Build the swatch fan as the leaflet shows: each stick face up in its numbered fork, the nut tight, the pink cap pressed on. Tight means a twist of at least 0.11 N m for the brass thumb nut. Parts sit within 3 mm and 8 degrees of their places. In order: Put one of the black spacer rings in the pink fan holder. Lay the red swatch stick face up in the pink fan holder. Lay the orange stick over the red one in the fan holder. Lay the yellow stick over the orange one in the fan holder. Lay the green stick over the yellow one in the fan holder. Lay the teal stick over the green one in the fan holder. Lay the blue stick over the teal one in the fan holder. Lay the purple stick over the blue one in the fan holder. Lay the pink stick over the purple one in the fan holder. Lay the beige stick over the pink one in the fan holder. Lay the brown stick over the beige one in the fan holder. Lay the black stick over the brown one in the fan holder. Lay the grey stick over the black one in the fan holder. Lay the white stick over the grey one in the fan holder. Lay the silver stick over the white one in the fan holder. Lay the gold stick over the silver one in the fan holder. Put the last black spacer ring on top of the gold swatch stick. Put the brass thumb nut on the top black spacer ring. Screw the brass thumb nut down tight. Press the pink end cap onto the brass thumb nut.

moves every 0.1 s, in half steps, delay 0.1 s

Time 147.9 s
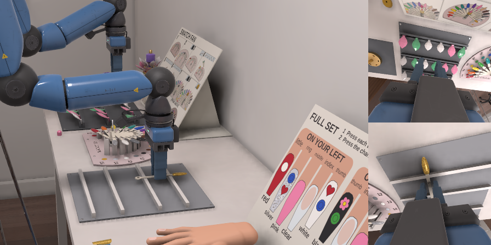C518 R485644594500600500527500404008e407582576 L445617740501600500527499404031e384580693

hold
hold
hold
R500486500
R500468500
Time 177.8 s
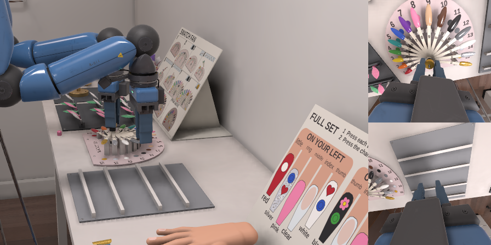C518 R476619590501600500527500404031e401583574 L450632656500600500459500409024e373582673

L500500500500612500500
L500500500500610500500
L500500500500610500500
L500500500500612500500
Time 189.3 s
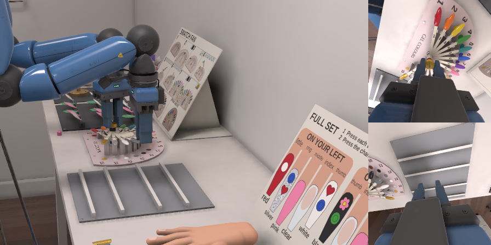C518 R476619590500600500527500404031e401583574 L450632656500600500579500561023e373582673

L500498500500504500500
L500498500500530500500
L500498500500560500500
L500500500500588500500
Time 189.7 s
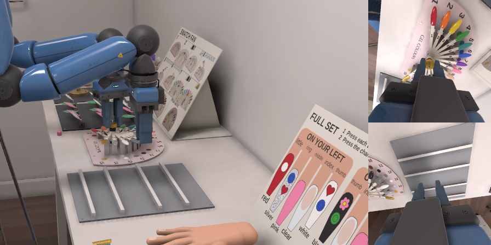C518 R476619590500600500527500404031e401583574 L450632656500600500591500541023e373582673

L500500500500606500500
L500500500500614500500
L500498500500616500500
L500500500500616500500
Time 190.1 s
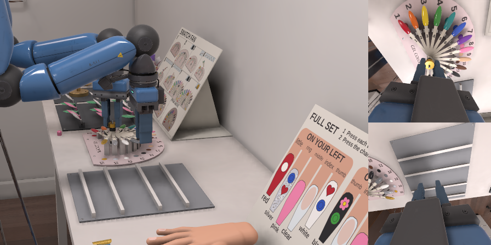C518 R476619590501600500527500404031e401583574 L450632656500600500592500460023e373582673

L500500500500616500500
L500500500500618500500
L500498500500618500500
L500500500500616500500
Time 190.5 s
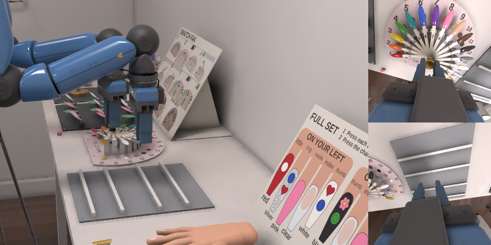C518 R476619590501600500527500404031e401583574 L450632656500600500527500404023e373582673

L500500500500616500500
L500500500500616500500
L500500500500616500500
L500500500500616500500
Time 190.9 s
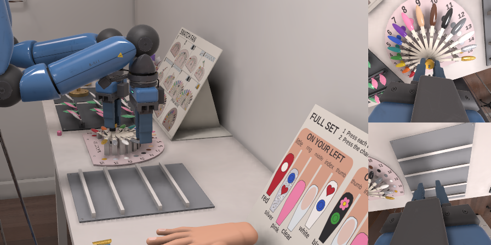C518 R476619590501600500527500404031e401583574 L450632656500600500443500418023e373582673

L500500500500618500500
L500500500500618500500
L500500500500616500500
L500500500500616500500
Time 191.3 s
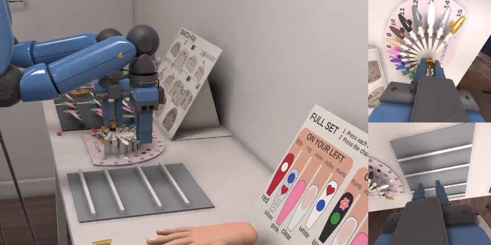C518 R476619590501600500527500404031e401583574 L450632656500600500400500493023e373582673

L500500500500616500500
L500500500500616500500
L500500500500618500500
L500500500500616500500
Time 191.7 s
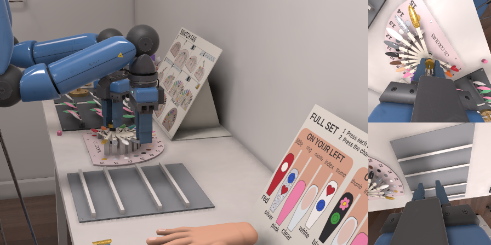C518 R476619590501600500527500404031e401583574 L450632656500600499432500573023e373582673

L500500500501612498500
L500500500501592498500
L500498500500566500510
L500498500500536500509
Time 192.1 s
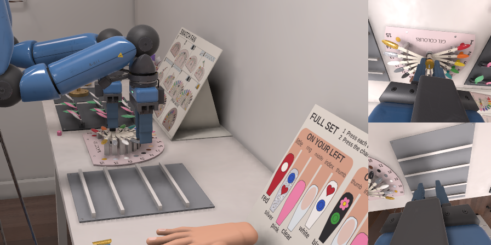C518 R476619590500600500527500404031e401583574 L450632656500600500494500600022e373582673

hold
hold
hold
hold
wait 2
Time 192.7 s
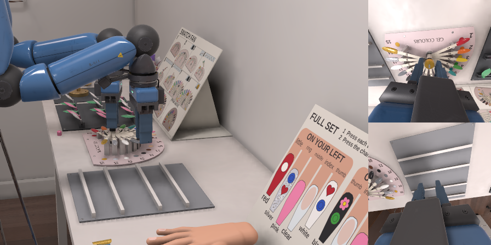C518 R476619590501600500527500404031e401583574 L450632656500600500499500600031e373582673

L498500499500472500500
L498500499500442500500
L500500500500418500500
L500500500500400500500
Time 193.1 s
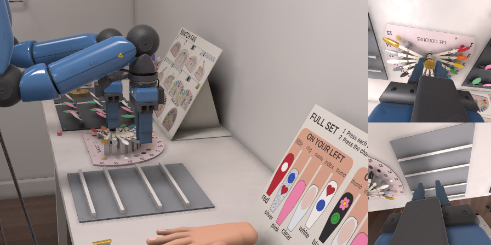C518 R476619590501600500527500404031e401583574 L450632656500600500461500592031e373582673

L500500500500392500500
L500500500500390500500
L499500502500390500500
L500498500500390500500
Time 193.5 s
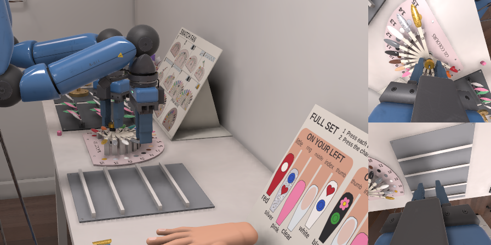C518 R476619590500600500527500404031e401583574 L450632656500600500406500534031e373582673

L500498500500390500500
L500500500500390500500
L500500500500392500500
L500500500500392500500
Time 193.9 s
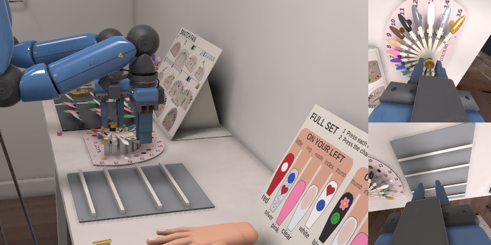C518 R476619590500600500527500404031e401583574 L450632656500600500412500453031e373582673

L500500500500390500500
L500500500500390500500
L500498500500390500500
L500498500500390500500
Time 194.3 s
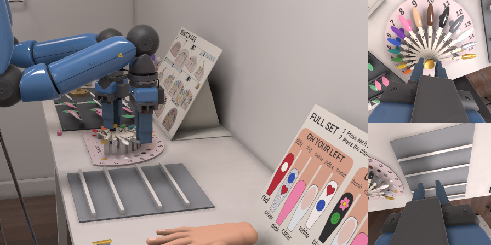C518 R476619590501600500527500404031e401583574 L450632656500600500476500403031e373582673

L500500500498390499500
L498500499498390499500
L497500500500392500500
L500500500500392500500
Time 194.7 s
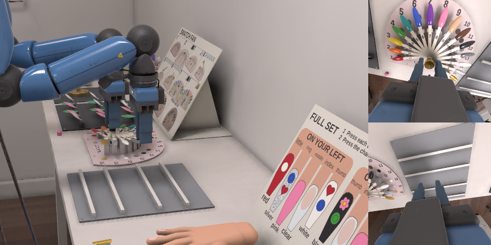C518 R476619590501600500527500404031e401583574 L450632656500600500555500417031e372582673

L500500500500390500500
L500498500500394500500
L500498500500414500500
L500500500500438500469
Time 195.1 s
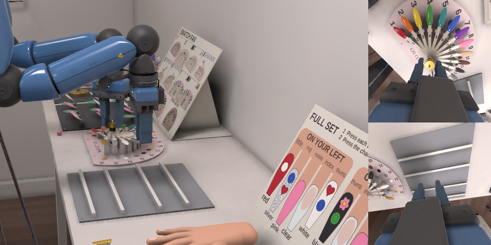C518 R476619590500600500527500404031e401583574 L450632656500600500597500478031e373582673

L500500500500466500500
hold
hold
hold
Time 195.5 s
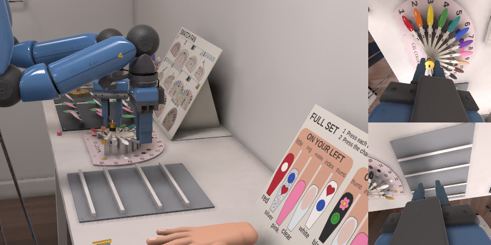C518 R476619590501600500527500404031e401583574 L450632656500600500600500492023e373582673

hold
L500500500500504500500
L500500500500528500500
L500500500500556500500
L500500500500582500500
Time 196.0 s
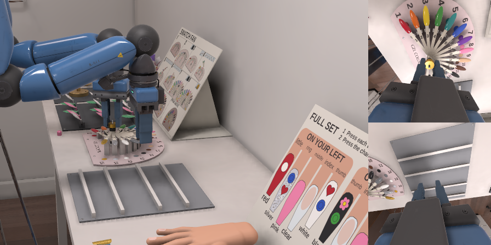C518 R476619590501600500527500404031e401583574 L450632656500600500596500471023e373582673

L500500500500600500500
L500500500500606500500
L500500500500608500500
L500500500500610500500
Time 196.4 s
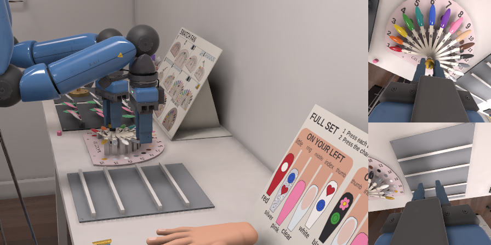C518 R476619590501600500527500404031e401583574 L450632656500600500547500412023e373582673

L500500500500608500500
L500500500500608500500
L500500500500608500500
L500500500500608500500
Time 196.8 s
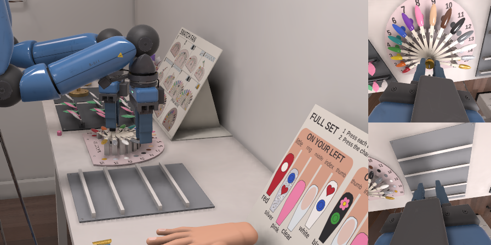C518 R476619590501600500527500404031e401583574 L450632656500600500467500405023e373582673

L500500500500608500500
L500500500500610500500
L500500500500610500500
L500500500500608500500
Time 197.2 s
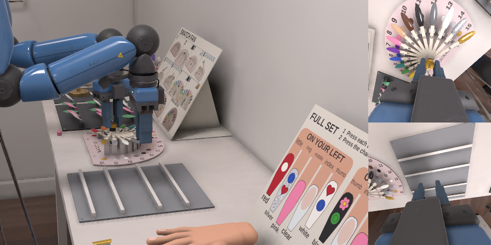C518 R476619590501600500527500404031e401583574 L450632656500600500408500460023e373582673

L500500500500608500500
L500500500500608500500
L500500500500608500500
L500500500500610500500
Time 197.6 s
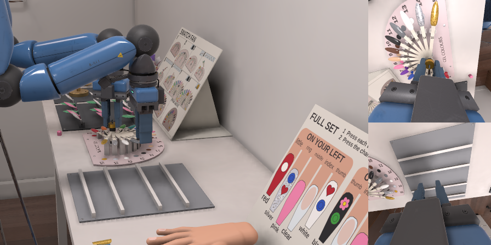C518 R476619590501600500527500404031e401583574 L450632656500600499408500540023e373582673

L500500500501610498500
L500500500501608498500
L500500500500606500500
L500500500500588500500
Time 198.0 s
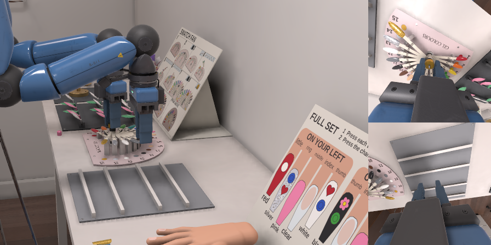C518 R476619590501600500527500404031e401583574 L450632656500600500466500594024e373582673

L500500500500562500510
L498500499500532500508
L497500500500512500500
hold
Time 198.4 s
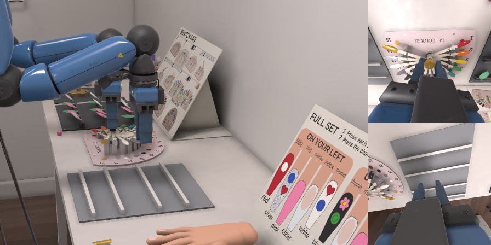C518 R476619590500600500527500404031e401583574 L450633656500600500495500600034e373582673

L500498500
hold
hold
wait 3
L500490500
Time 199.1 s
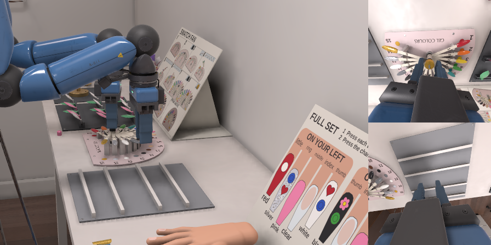C518 R476619590500600500527500404031e401583574 L450632656500600500495500600031e373582673

L500480500
L500470500
L496466502500498500500
L484476510500492500500
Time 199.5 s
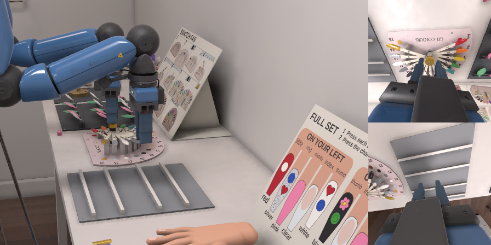C518 R476619590500600500527500404031e401583574 L450626656500600500495500600031e373582673

L465490521500484500500
L437498537500468500500
L411502555500456500500
L396506564500450500500
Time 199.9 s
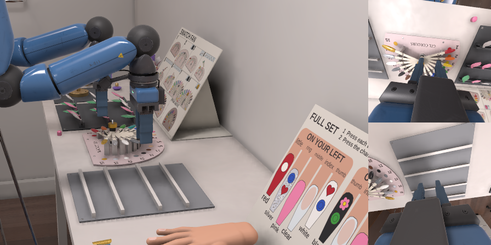C518 R476620590500600500527500404031e401583574 L437625664500600500473500596031e359583676

L392514565502446501500
L398532562502448501500
L407548557500452500500
L427550544500462500500
